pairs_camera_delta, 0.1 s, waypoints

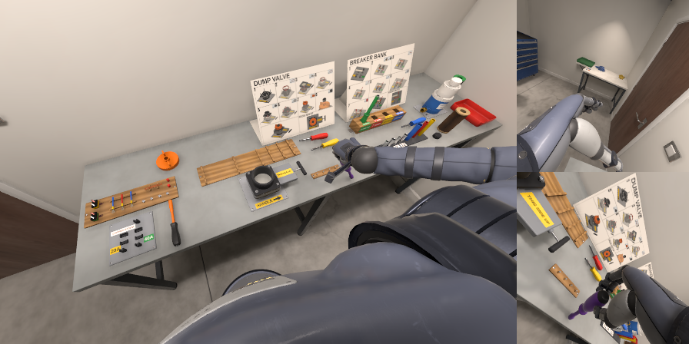R 321 -44 731, 46 31 83, -37 -78 50, 21, tips 14 28 124, 25 65 125, 5 63 125, -11 43 56, -22 42 51. L -506 -1 181, -65 -15 74, 63 -65 42, 96, tips 15 12 123, 21 -106 124, 4 -106 125, -13 -107 122, -28 -104 102. Base. Head -22 57. Camera 1615, 0 -54 -84

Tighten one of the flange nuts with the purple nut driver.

R: position x=+1 y=-6 z=-10 rotation rx=-0.2 ry=-0.6 rz=+0.4 grip=-14 thumb thumb_x=+3 thumb_y=+21 thumb_z=-7 index index_x=-2 index_y=-11 index_z=-3 middle middle_x=+0 middle_y=-8 middle_z=-3 ring ring_x=+1 ring_y=-1 ring_z=+1 little little_x=+0 little_y=+0 little_z=+0 | L: position x=+0 y=+0 z=+0 | head pan=+0.1 tilt=-0.1
